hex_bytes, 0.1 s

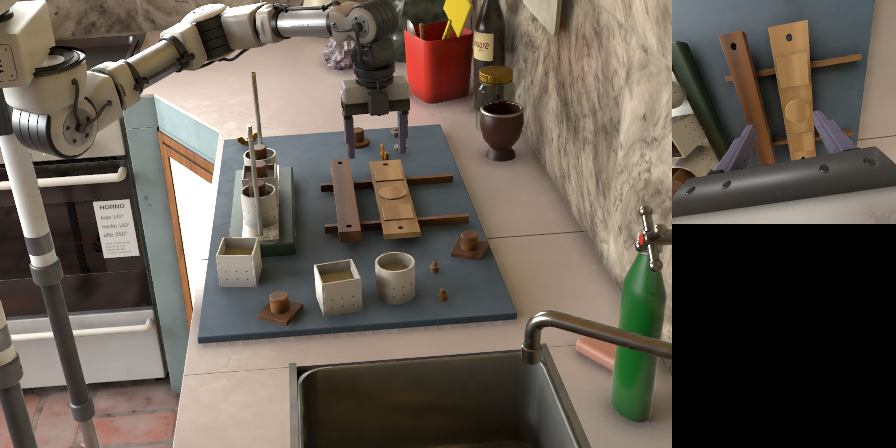R 35 647 1468, -1 100 0, 99 1 13, 78. Base. Camera 767, -3 48 88, 100 6 0

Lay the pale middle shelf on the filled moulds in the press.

7CD8548947FB7FC84249B800800800
